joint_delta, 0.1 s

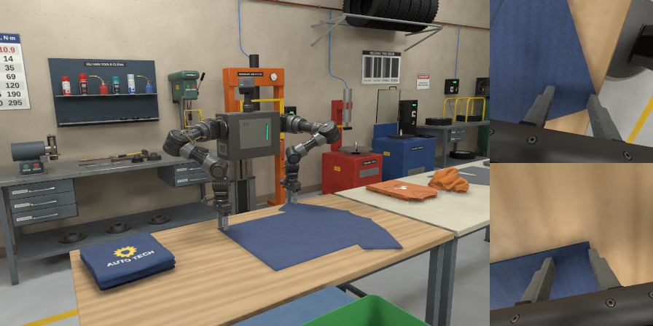R joints 88 52 -120 109 -60 -11 54, 433 -377 20, 0 0 -100, -100 0 0, 49. L joints 88 7 -128 130 -59 -25 -64, 310 128 22, 0 0 -100, -100 0 0, 48. Torso joints 766. Base. Camera 1842 -1022 621, -86 47 -19, 49 87 -3

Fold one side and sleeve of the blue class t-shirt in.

R514496478502514504504500 L495503507500492499500500 T498
